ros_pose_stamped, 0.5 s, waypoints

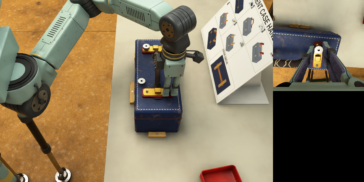R 659 15 964, 0 0 -100, 0 -100 0, 23. Base. Camera 521 -524 1639, 4 62 -78, 100 -8 -1
pose: {position: {x: 0.6594, y: 0.0154, z: 0.9638}, orientation: {x: 1.000, y: -0.002, z: -0.001, w: 0.000}}
gripper: {position: 0.0228}
base: {forward: 0.0000, left: 0.0000, turn_left: 0.000}

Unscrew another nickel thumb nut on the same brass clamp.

pose: {position: {x: 0.6590, y: 0.0153, z: 0.9645}, orientation: {x: 0.958, y: 0.288, z: 0.000, w: 0.001}}
gripper: {position: 0.0375}
base: {forward: 0.0000, left: 0.0001, turn_left: 0.000}
